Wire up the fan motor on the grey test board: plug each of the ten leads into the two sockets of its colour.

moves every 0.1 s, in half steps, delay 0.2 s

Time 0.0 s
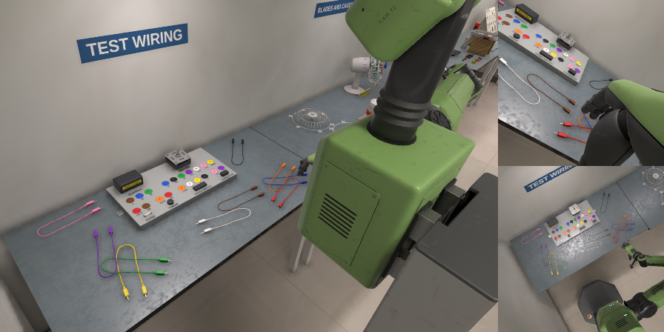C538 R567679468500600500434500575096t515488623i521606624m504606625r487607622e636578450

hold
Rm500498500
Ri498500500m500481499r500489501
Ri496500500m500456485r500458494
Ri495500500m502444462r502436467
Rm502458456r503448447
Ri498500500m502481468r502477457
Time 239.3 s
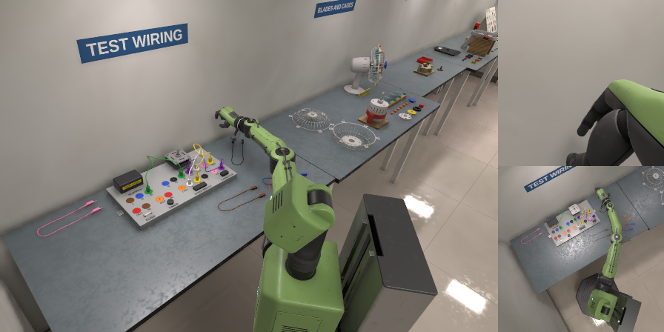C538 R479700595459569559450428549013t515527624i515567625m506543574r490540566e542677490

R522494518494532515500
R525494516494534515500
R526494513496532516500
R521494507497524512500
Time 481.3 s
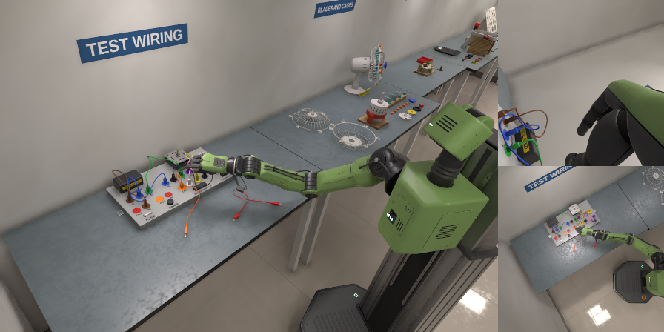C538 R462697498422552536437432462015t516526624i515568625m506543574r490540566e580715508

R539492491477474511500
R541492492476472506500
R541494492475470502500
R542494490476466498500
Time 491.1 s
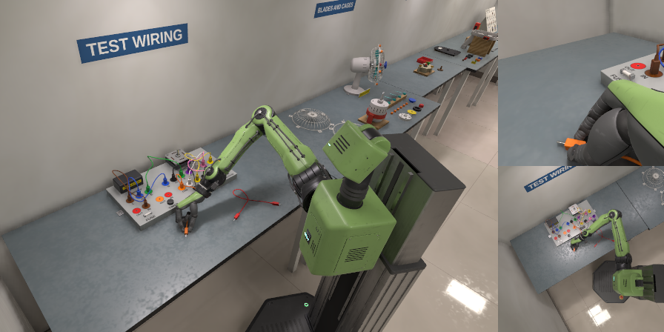C538 R459737459506577436400500491001t516535625i516557626m507543574r490540565e527657529

Rt500512496i500488495m500500497r500500497
Rm500500497
Rm500500497r500500497
R500498500498498500500m500500497
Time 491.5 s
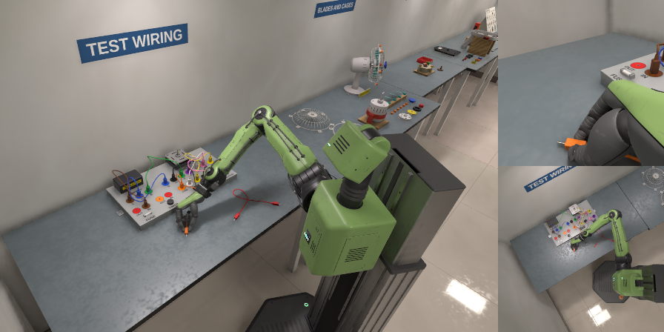C538 R459737459506577436400500491000t516535624i516557625m507544570r490541561e527658529

R498492500496494501500m500500497r500501497
R498482500493490502500
R498474500491484504500t501512496m500500497r500501498
R496466501488478507500
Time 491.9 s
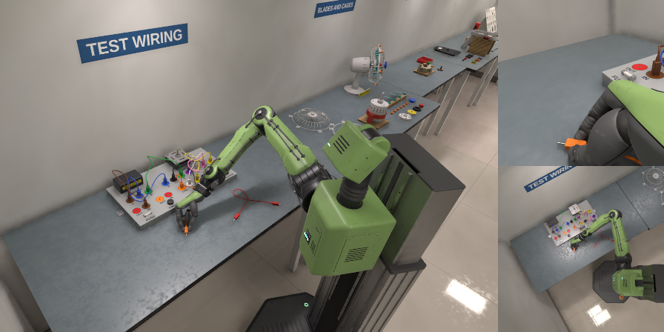C538 R459736459507576435401499488000t516535624i516557625m507544566r490541558e527658529

R495456503489472512500m500501498r500501499
R492446506495468521500
R487436511500464533500
R478436515506468543500
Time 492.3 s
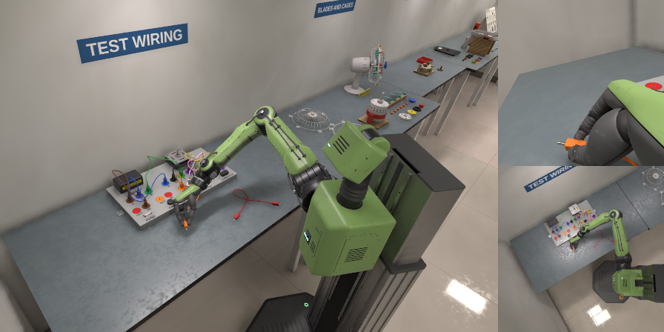C538 R458728460514571431405491471001t516535624i516557625m507544563r490542557e528658530

R465442516513476548500t502514495i503486495
R457452514520488550500t502516494i503484494
R451464508525500549500t502519493i503481492
R451474506526508546500t502521492i503478490
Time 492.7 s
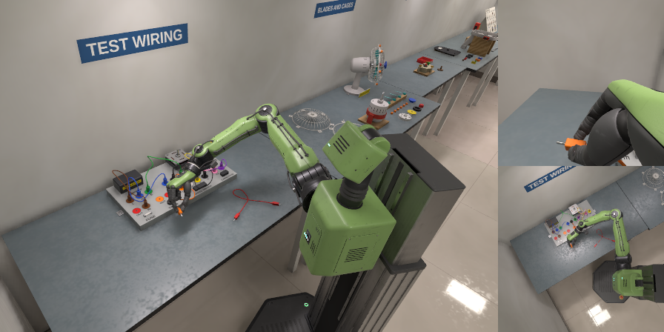C538 R452715464503580440421465450001t516535624i517557626m507545563r490543556e529656530

R455482507525514539500t503524491i505476489
R461486507525516531500t502522491i504478490m500500499r499501499
R469490507522516526500t502513495i503485494
R473490508521516522500t501511496i502487495
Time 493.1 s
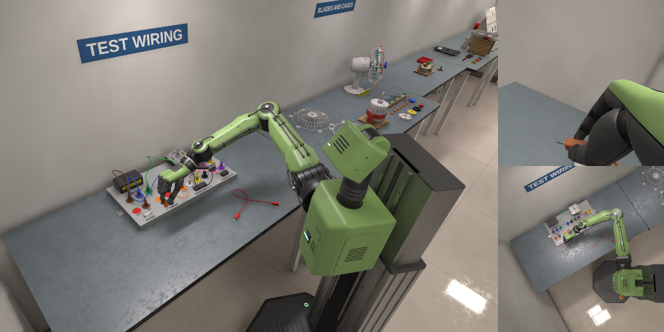C538 R440709466472586457431451446000t516536624i516557625m507545563r490543556e530654530

R475490510520518519500
R478492513520518517500
R482492514520518517500i502488496
R486490515523518516500
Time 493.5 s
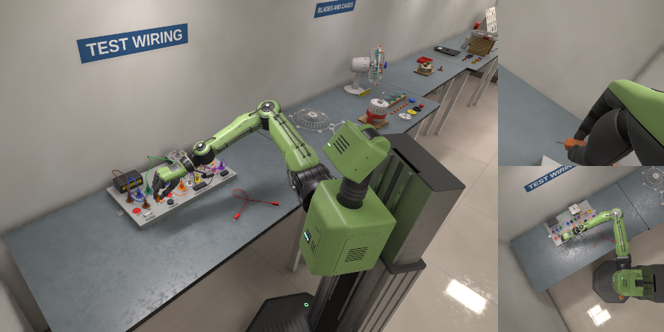C538 R434707469454586477432449447001t516535624i516557625m507545562r489543556e530652529

R489490518523518514500
R491490520523518514500
R494492523524518512500
R496492526526518511500
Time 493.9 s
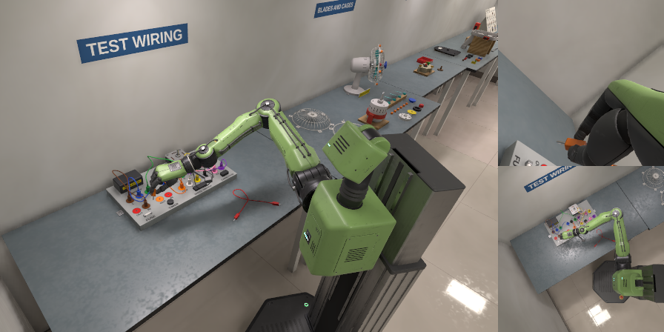C538 R430705474442582498431450447001t516535624i516557626m507545562r489543556e529650529

R499494529529518509500
R501498531531518508500
R502502533534518504500
R504516534541514500500
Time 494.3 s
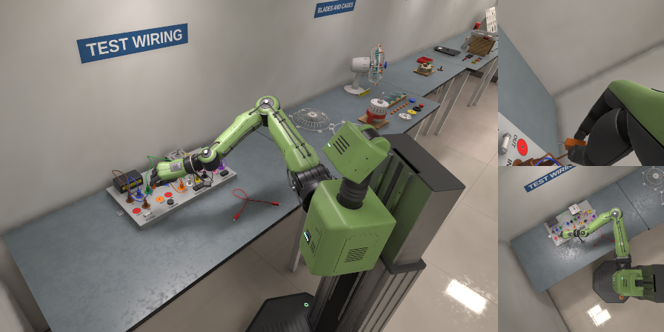C538 R429704481437575523428455447001t516535624i516557626m507545562r489543556e528647528

R504538532548508491500t501513496i502486495
R501554523545504486500t501512496i502487495
R496564507535500482500t502515495i503485494
R497564497523498483500t502518494i503482493
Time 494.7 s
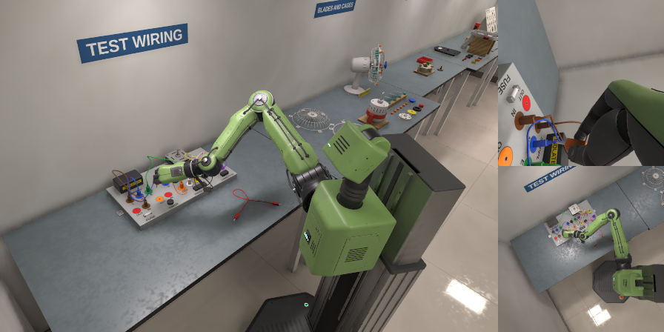C538 R430709490442564551422475442001t516535624i516557626m507545562r489543556e521639522

R499554498510500486500t502520492i504480491
R500536500t501518493i503482492
Rt501512496i502488495
R500502500500500498500i502488496
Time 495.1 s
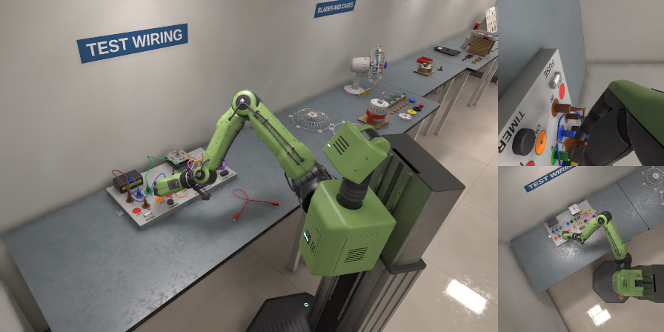C538 R430721490449562559421492440000t516535624i516556625m507545562r489543556e507633509

hold
R500500500
R500504500
R502510500500502498500
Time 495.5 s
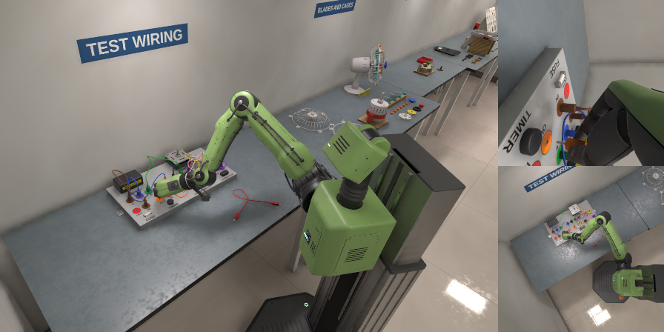C538 R430722490449562559421493440001t516535624i516557626m507545562r489543556e506633508

R501514502500504500500
R500512500500504500500
R498510500500504500500
R500508500
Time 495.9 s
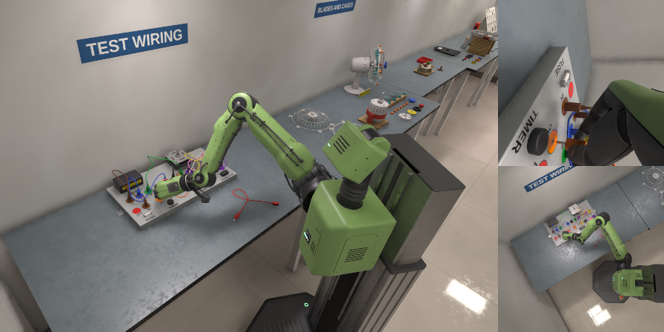C538 R430724491451563560419493441001t516535624i516557626m507545562r489543556e504634506

R500508500500502500500
R500506500500502500500
R500506500500502500500
R500508500t502514496i503484494
